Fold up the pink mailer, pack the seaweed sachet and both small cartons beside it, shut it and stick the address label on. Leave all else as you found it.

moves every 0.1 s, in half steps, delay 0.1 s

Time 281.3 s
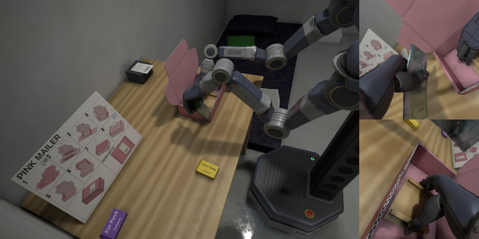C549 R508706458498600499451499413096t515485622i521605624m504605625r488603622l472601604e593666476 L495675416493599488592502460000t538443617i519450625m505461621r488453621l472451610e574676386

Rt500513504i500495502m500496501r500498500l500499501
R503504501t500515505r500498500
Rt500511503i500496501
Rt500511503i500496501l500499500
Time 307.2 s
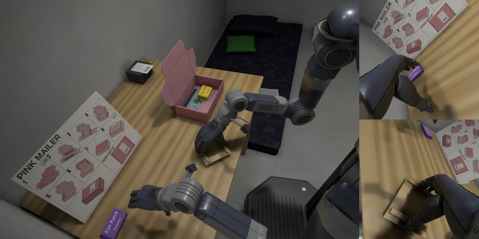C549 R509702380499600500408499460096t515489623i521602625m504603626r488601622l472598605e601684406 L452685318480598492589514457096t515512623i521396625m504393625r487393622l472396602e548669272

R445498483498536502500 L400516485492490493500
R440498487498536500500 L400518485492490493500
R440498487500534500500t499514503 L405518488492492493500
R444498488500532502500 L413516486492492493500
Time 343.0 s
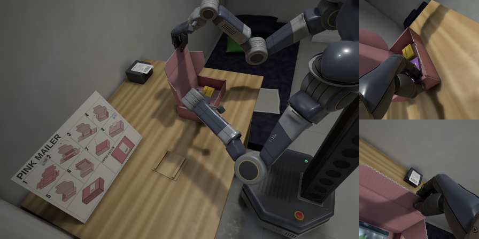C549 R485641477483598509413481545000t515539625i521552624m504552625r488554621l473557609e568650469 L504695423487599506461501408005t515464624i521445625m504444625r488443621l473446609e538662336

R533508487520502539500
R530516488520502539500
R526524490519502537500
R524530491519502537500
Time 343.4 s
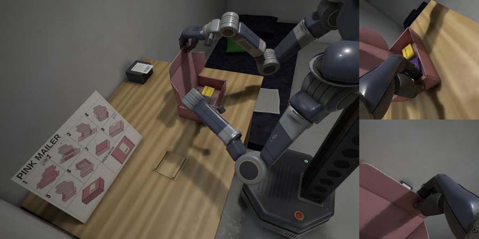C549 R490641474455586523423449540000t515539624i521552624m503553625r487555622l472559610e582666468 L504695423487599506461501408005t515464624i521445626m504444625r488443621l473446609e538662336

R522536494519502537500t502519493m501493497
R514544498519502535500
R507550501517504536500
R502554504517504536500
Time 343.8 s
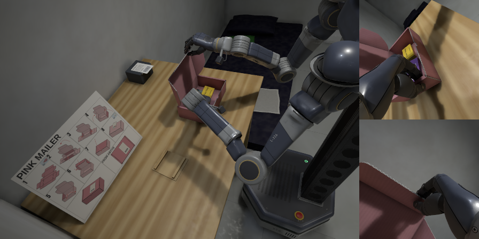C549 R493645473433565535442424530000t515541624i521553625m504554626r487555622l473557609e602678465 L504695423487599506461501408005t515464624i521445626m504444625r488443621l473446609e538662336

R498556505519502535500t502517493i499491496m501491496
R489558510518500534500l499500500e540510506
R480562514514500531500e513502523
R481552511511500524500e499498522
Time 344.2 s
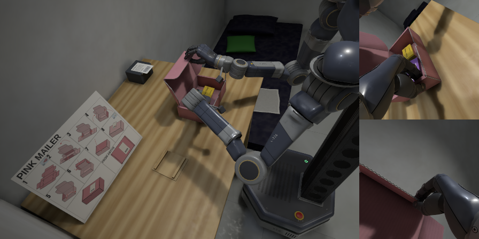C549 R491654474419539543466408518000t516540624i520553624m505554626r488553621l473555609e615682463 L504695423487599506461501408005t515464624i521445626m504444625r488443621l473446609e538662336

R492532506
hold
hold
R503498501500500500500
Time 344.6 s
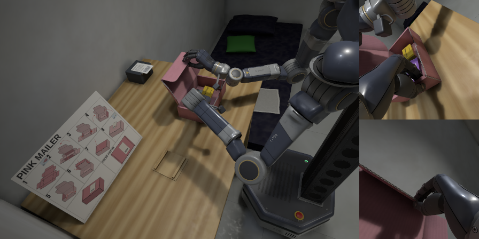C549 R489657475416529545474404514000t516540624i520554625m505555626r488553621l472555609e615682466 L504695423487599506461501408005t515464624i521445626m504444625r488443621l473446609e538662336

hold
R501504502
hold
R503498501500500500500
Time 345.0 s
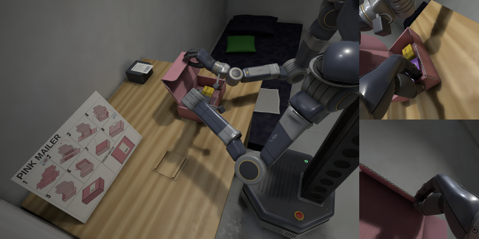C549 R489656475415528545475404513000t516540624i520553624m505554626r488553621l472555609e615682466 L504695423487599506461501408005t515464624i521445626m504444625r488443621l473446609e538662336

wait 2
R501506502 Lt503480493
Rt500517493i500492497 Ll501501500
Rt500508497i500496499m500496498r500499499 Lt501491497i500505498m500502499r500501500l500501500
Rt500499500i500501500m500501500r500501500 Lt500501500i500499500m500499500r500499500l500500499
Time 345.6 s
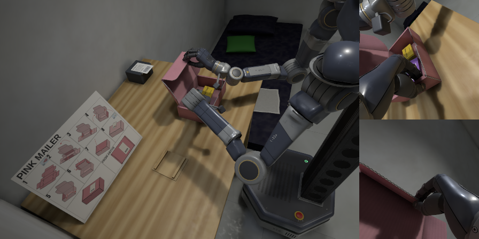C549 R489655475415528545475404512000t515540624i520553624m505553626r488553621l472555609e615682466 L504695423487599506461501408005t515464624i521445626m504444625r488443621l473446609e538662336

Rt500498500i500502500m500502500r500502500l500502500 Lt500502500i500498500m500498500r500498500l500498500
Rt500497500i500503500m500503500r500503500l500504500 Lt500503500i500497500m500497500r500497500
Rt500496500i500503500m500503500r500504500l500505500 Lt500503500i500497500m500496500r500496500l500497500
Rt500491500i500509500m500509499r500505500l499509500 Lt500508500i500490500m500492500r500491500l500491500
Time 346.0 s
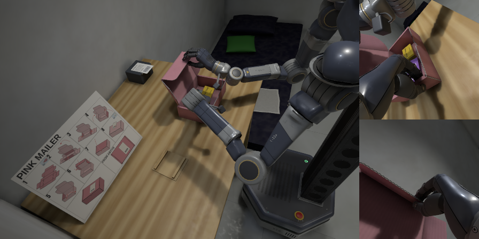C549 R489656475415528545475404512003t515538624i520556625m505557626r488556621l472557609e615682466 L504695423487599506461501408010t515467625i521443626m504441625r488441621l473444609e538662336

Rt500484500i500518500m500514499r500517500l500513501 Lt500515500i500483500m500486500r500484500l498483500
Rt500479500i500525499m500526498r500523499l500518501 Lt500517500i500480500m500482500l499480501
Ri501520500m500517499r501520499l500514500 Lm500486500r500488500l499485500
Ri501507500m500512499r500513499l501511499 Lr500493500l501490499
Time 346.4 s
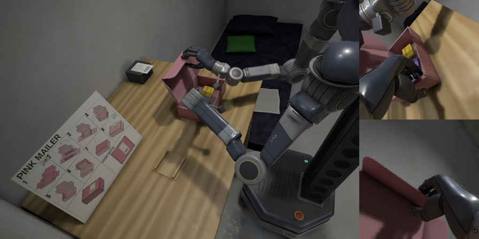C549 R489656475415528545475404513035t515523625i520574625m505573625r487573621l472572610e615682466 L504695423487599506462501408038t515480625i521427626m504427625r488426621l471428610e538662336

Ri501499501m499500501r500502501l500507499
Rl501505500 Ll501497500
Ri500498500m500497501r500497501
hold
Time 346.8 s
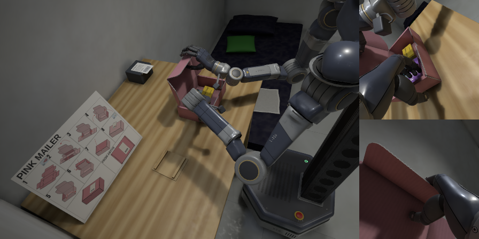C549 R489656475415529545474404513053t515514624i521581625m504582625r488583621l472584609e615682466 L504695423487599506462501408052t515486625i521420626m504420625r488419621l472418609e538662336

R506490499493500490500m500499500
R515474495485500478500
R523462492486500474500l500499500
R521458493484502470500l500498500
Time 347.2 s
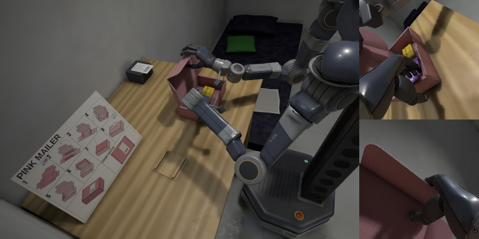C549 R490654475418538543467407518052t515513624i521580625m504580625r488581622l473585609e615682465 L504695423487599506462501408052t515487625i521420626m504420625r488419621l473417609e538662336

R517458494481502465500
R520456491480500461500
R532452483477498455500
R542452481475496452500 L502480499
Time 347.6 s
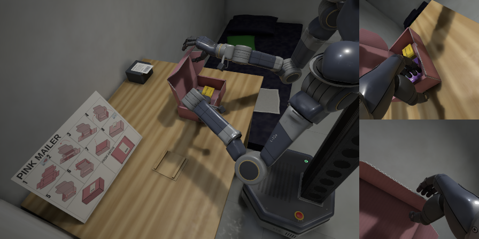C549 R495646473432563537445422531052t515513624i521580625m504580625r488581622l473583609e606680466 L504695423487599506462501408052t515487625i521420626m504420625r488419621l473417609e538662336

R546458485477494451500 L502442499
R547470498480488452500 L500418496502494499500
R546484518481478454500 L491418485506480499500
R544496539486470460500 L481424473511468499500e505490473
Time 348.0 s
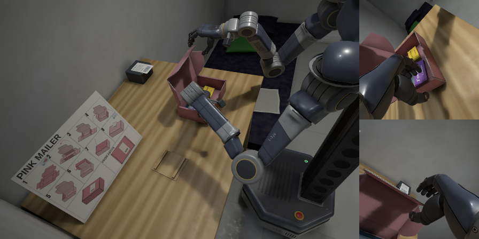C549 R505638470458588521420453537051t515513624i521580625m504580625r488581622l473583609e587670469 L503684423487599506463501407052t515487625i521420626m504420625r488419621l473417609e535659335

R542504553490464469500 L476428467515462500500e513494470
R536512569495458480500 L475430465515458500500
R530518588504452494500 L472430464514458498500
R527524602509450505500 L465432472517458499500
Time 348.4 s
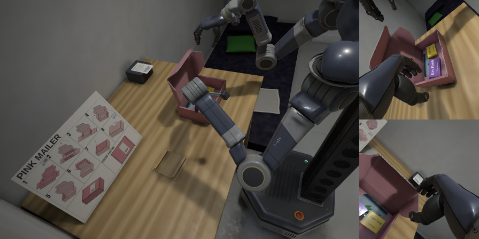C549 R514639480477597505404476515052t515513624i521580625m504580625r488581622l473583609e584665477 L498668416485598513491511401052t515487625i521420626m504420625r488419621l473417609e538658329

R526524605509448509500 L451438490519460502500
R522520585506458508500 L437442503520462504500
R510508541504478505500 L433444507520462504500
L444456504515468504500e480484505
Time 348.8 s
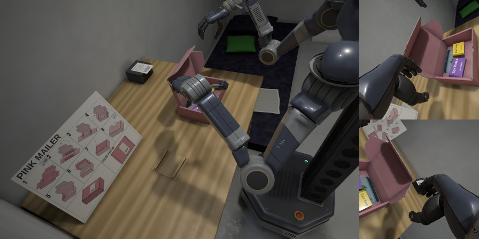C549 R520644501471596501406472479052t515513624i521580625m504580625r488581622l473583609e592666487 L487654413479596521521525406052t515487625i521420626m504420625r488419621l473417609e537657328

L473476499508484503500e489490501
R503498497
hold
hold
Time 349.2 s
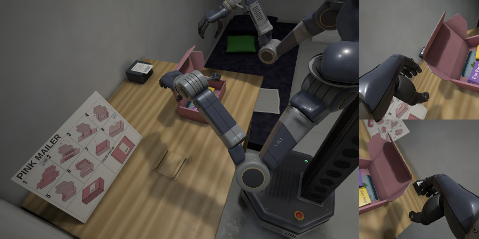C549 R519644502471596502407472476052t515513624i521580625m504580625r488581622l473583609e592666487 L479648414475594525534533412052t515487625i521420626m504420625r488419621l473417609e535655329

hold
hold
R501502497 L502502499
hold
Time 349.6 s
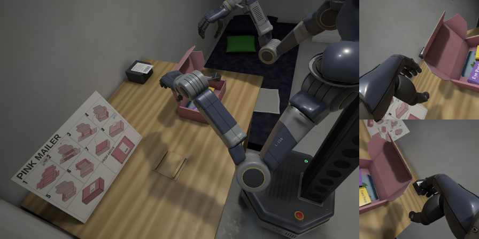C549 R520644502471596502407472476052t515513624i521580625m504580625r488581622l473583609e592666487 L479648414475594525534532412052t515487625i521420626m504420625r488419621l473417609e535655329

R502500499
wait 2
R467502509500502485500 L478498515489498490500
R431506519498502468500 L455498532479494479500
R416510523498502461500 L444496541476492476500
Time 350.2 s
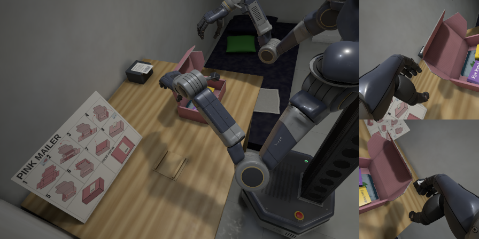C549 R517645503475597502406476476052t515513624i521580625m504580625r488581622l473583609e589664489 L477648415478595521536528411052t515487625i521420626m504420625r488419621l473417609e532652330

R420512522500502462500 L445496539476492476500
R429512509500502467500 L449494537476494478500
R439518493501502473500 L455496536477494480500
R458536467502500486500 L471504542482494484500
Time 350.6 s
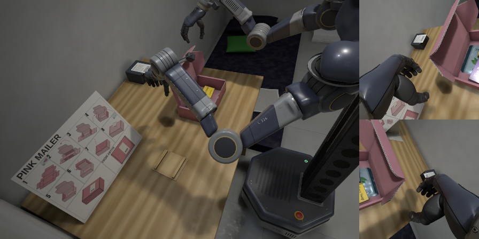C549 R500648507504600500403504477052t515513624i521580625m504580625r488581622l473583609e576646493 L465648423496600502544503410052t515487625i521420626m504420625r488419621l473417609e517635343

R477552445502496499500 L490518549488496488500
R494560443502490504500 L512536550493500494500e495494542
R503552459502488504500 L530550546498504501500e505520520
R504530480502492504500 L535554532502510504500e508532507
